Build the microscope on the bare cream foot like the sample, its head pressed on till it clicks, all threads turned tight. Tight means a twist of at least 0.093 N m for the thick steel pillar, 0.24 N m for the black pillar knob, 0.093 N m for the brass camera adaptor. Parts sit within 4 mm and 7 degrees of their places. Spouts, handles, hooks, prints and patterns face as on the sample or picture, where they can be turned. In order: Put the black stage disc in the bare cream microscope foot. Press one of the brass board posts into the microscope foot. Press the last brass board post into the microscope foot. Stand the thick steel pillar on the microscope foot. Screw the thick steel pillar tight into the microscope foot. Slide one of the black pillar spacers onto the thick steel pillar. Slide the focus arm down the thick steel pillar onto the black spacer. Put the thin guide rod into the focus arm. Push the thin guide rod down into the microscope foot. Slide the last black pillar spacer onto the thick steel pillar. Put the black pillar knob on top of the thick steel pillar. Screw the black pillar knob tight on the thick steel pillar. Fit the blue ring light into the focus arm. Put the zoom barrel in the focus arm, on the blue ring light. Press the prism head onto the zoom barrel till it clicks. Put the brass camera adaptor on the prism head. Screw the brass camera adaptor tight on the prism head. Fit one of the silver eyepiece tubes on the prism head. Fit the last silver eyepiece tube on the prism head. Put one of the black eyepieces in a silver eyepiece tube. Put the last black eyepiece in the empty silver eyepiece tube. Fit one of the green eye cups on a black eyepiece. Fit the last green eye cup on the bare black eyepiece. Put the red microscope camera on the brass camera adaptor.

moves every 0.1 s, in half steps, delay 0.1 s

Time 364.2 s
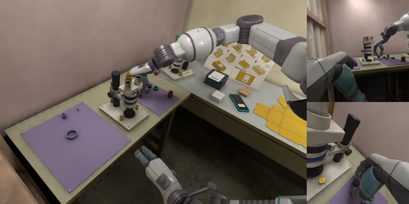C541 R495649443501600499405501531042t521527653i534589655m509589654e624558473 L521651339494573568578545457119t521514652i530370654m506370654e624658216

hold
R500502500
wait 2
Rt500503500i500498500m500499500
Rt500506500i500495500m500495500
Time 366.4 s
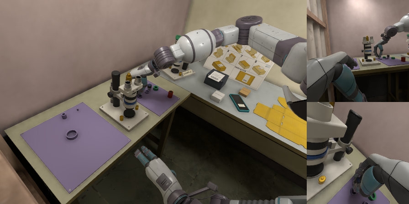C541 R495646443501600500405501531016t521539653i534575654m508577654e624558473 L521651339494573568578545457119t521514652i530370654m506370654e624658216

R502438499e511474502
R500418500e516470503
R500406500499498498500e516468503
R499400496e509470501
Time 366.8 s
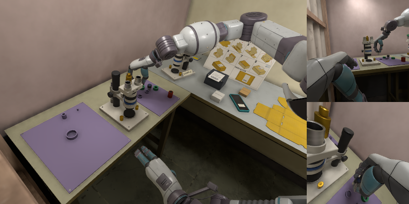C541 R495631443501600499405501531016t521539653i534575654m508577654e627552474 L521651339495573568578545457119t521514652i530370654m506370654e624658216

R498396494500498500500e506470500
R498396488500496500500e499468498
R497398480e497468499
R494402466501496497500
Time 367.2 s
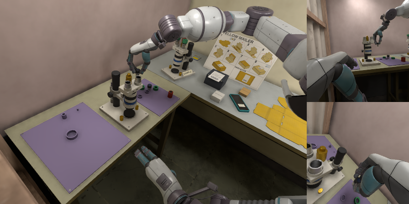C541 R495609441500600500404501529016t521539653i534575654m508577654e628546473 L521651339494573568578545457119t521514652i530370654m506370654e624658216

R492408454501496497500
R491418439
R489426427500496500500e458468496
R488440417e450466490
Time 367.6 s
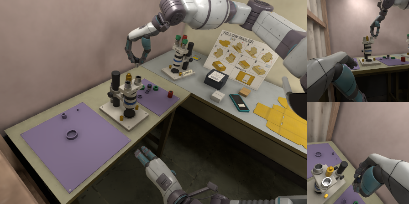C541 R493592429501600500403501526016t521539653i534575654m508577654e622540473 L521651339494573568578545457119t521514652i530370654m506370654e624657216

R487450409499496498500e440466487
R487462403
R485472403
R487488409500498500500
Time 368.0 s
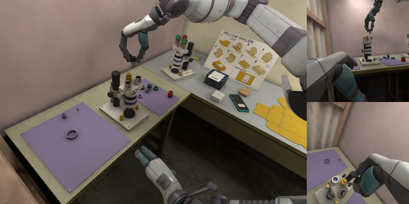C541 R489583407502600500403502524016t521539653i534575654m508577654e609534470 L521651339494573568578545457119t521514652i530370654m506370654e624658216

R489506421e440484481
R491524444
R494534466
R499534485
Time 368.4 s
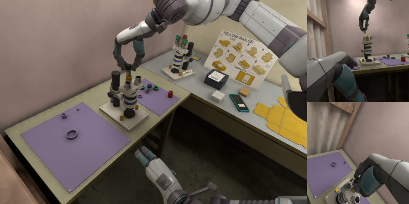C541 R487588396502600501403502524016t521539653i534575654m508577654e599533468 L521651338494573568578545457119t521514652i530370654m506370654e624658216

R499526498
hold
R500504500
hold
